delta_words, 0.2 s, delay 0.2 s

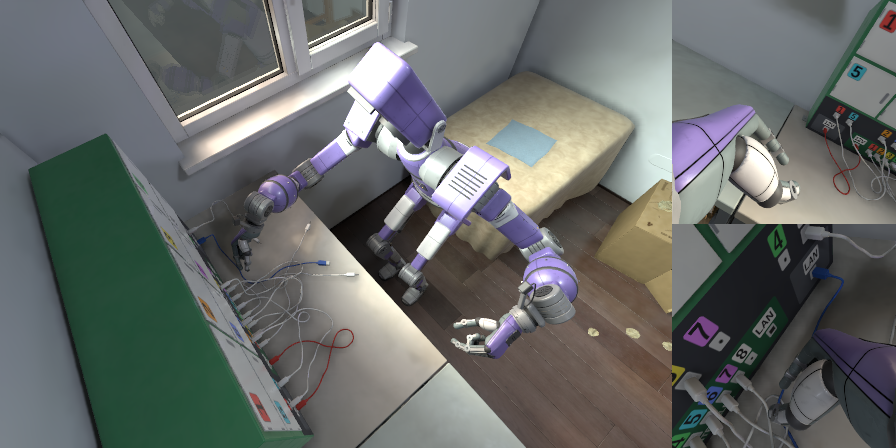R -374 937 452, 5 61 -79, -77 52 36, 11, tips 15 28 125, 15 65 125, 6 44 74, -10 40 66. L 243 843 202, -79 54 28, 33 0 94, 12, tips 15 -27 124, 15 -66 126, 7 -43 74, -10 -40 66. Base. Camera 1006, -6 84 54, 100 7 0

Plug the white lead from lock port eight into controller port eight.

R right 5 up 9 away 24 tipaway 2 ccw 16 tipright 6 open 1t499499499i499500500m500500500r500500500 L tipaway 0 open 1t500500501i500500500m500500500r500501500 B500500500
